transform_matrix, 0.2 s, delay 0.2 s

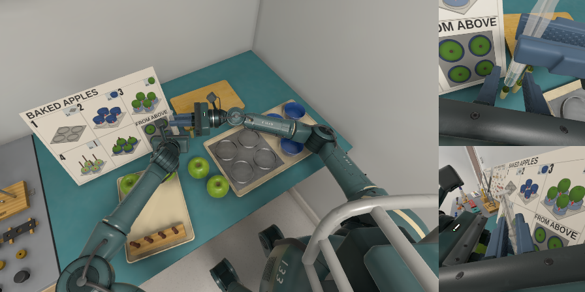R 642 62 194, 47 89 0, 89 -47 -1, 12. L 638 66 124, 70 -42 -58, -51 -86 0, 32. Base. Camera 195 177 774, 42 -29 -86, -54 -84 2
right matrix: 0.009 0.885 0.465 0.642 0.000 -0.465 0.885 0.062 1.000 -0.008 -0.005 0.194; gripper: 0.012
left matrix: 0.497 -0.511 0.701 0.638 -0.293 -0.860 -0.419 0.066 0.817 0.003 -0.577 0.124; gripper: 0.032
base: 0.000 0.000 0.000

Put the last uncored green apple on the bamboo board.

right matrix: 0.009 0.885 0.465 0.642 0.000 -0.465 0.885 0.062 1.000 -0.008 -0.004 0.194; gripper: 0.000
left matrix: 0.494 -0.496 0.714 0.592 -0.288 -0.868 -0.404 0.120 0.820 -0.006 -0.572 0.128; gripper: 0.078
